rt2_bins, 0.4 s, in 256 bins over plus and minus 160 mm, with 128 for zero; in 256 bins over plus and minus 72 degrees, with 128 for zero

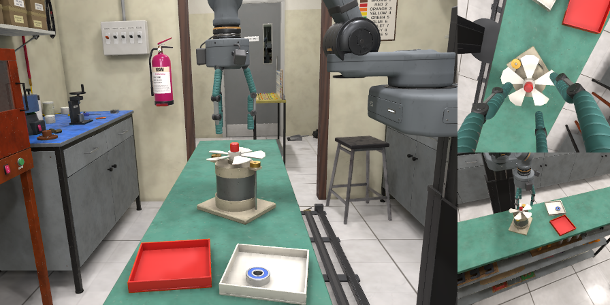R 503 18 1079, 0 0 -100, 46 89 0, 83. Base. Camera 458 898 1232, 6 -97 -24, -100 -5 -3

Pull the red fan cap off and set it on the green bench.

0 121 123 118 128 128 119 178 128 128 128
